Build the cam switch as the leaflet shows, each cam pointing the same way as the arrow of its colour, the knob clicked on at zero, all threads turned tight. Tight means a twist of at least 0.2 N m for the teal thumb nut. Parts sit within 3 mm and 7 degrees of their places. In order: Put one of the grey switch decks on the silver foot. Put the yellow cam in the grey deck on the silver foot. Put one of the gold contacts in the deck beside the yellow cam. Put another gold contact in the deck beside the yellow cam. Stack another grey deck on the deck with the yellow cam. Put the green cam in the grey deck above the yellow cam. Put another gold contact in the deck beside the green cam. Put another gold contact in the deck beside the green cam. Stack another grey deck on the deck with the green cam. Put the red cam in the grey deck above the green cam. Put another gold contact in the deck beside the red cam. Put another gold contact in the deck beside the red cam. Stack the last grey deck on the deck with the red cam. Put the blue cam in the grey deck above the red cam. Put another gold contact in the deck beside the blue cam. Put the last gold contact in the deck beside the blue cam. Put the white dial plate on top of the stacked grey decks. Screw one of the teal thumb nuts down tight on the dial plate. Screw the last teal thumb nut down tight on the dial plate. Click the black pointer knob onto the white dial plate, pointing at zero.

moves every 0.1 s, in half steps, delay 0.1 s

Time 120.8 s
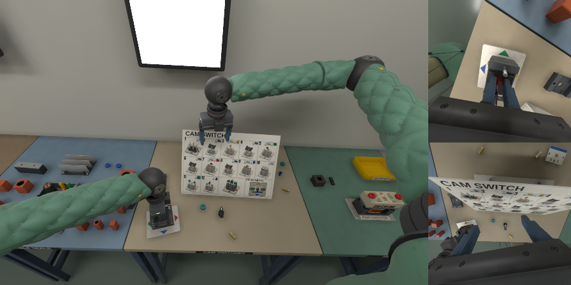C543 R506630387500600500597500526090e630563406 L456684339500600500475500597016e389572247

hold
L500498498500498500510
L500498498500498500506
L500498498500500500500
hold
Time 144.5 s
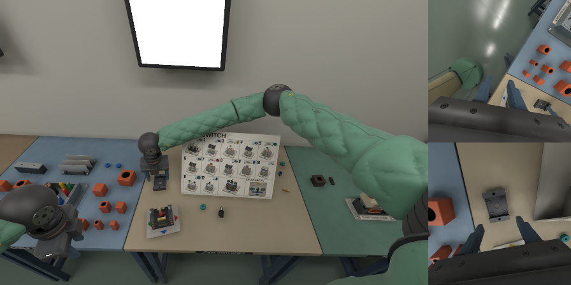C543 R444685383500600500599500514069e564591403 L413648296500600500475500597033e376557180

R498524522
R501518506
hold
hold
hold
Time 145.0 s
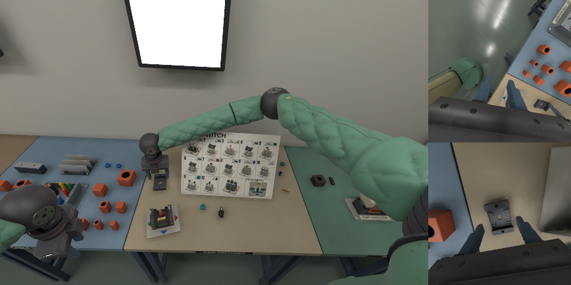C543 R444689386501600500599499513069e563593402 L413648296500600500475500597033e376556180

R502488498
R502482498
R504492501
R504508501
R504512501
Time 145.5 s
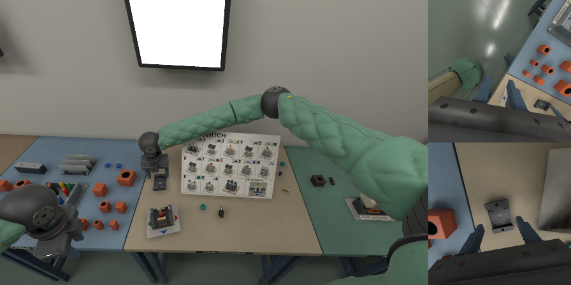C543 R444689386500600500599499513069e563593402 L413648296500600500475500597033e376557180

hold
hold
hold
R502486498
R502480498
R502492498
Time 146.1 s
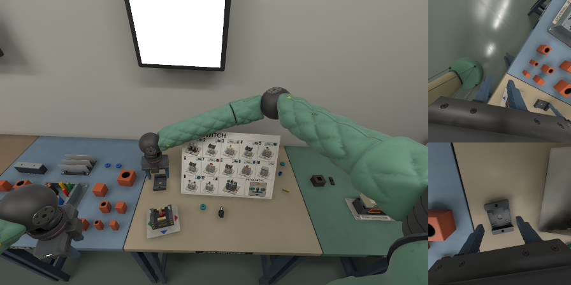C543 R444688386500600500599500513069e563592402 L413648296500600500475500597033e376557180

R504510501
R504512501
hold
hold
hold
R504506499
